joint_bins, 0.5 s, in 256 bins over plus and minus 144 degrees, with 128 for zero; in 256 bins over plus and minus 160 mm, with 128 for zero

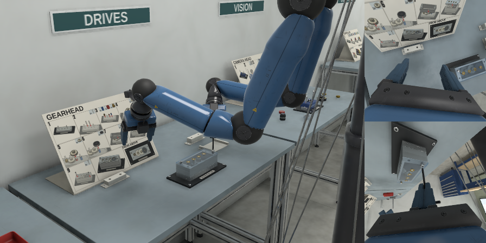R joints 3 5 92 48 -111 -100, 410 -79 140, -25 71 -66, -95 -32 0, 4. L joints 7 13 99 22 -91 135, 587 194 194, 37 -33 -87, -67 -74 0, 80. Torso joints 805. Base. Camera -66 1217 677, 40 -85 -33, -91 -42 -1

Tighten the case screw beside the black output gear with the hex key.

128 128 128 127 128 127 1 128 128 128 128 128 128 218 128 128 128 128
